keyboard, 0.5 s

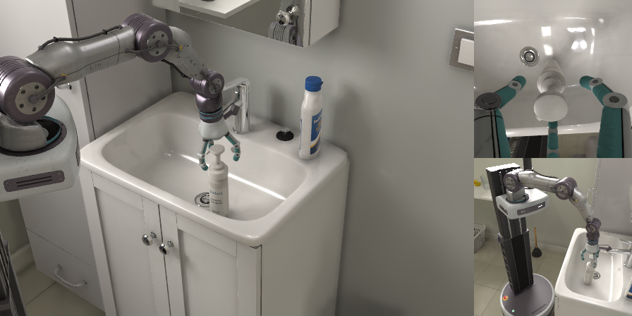R -68 966 1413, 8 99 7, 35 4 -94, 83, tips 0 -49 123, 42 24 123, -42 24 123. Camera 1920, -1 57 82, 100 2 0

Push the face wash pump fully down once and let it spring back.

> a2 r51 s1 i10 e3 l10
